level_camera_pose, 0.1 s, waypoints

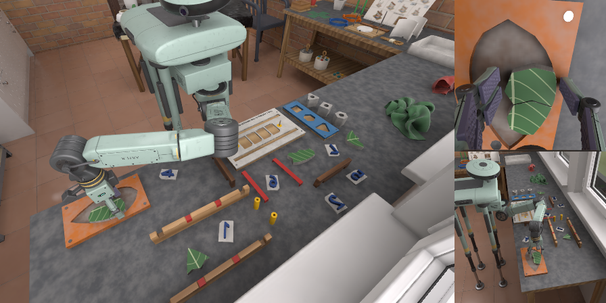R -368 605 311, 0 100 -1, 58 0 -82, 74. Base. Camera 638, -1 75 66, 100 2 0
R408651328500600499558500418074 B500500500

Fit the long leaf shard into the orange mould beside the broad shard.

R408649328500600500557500418114
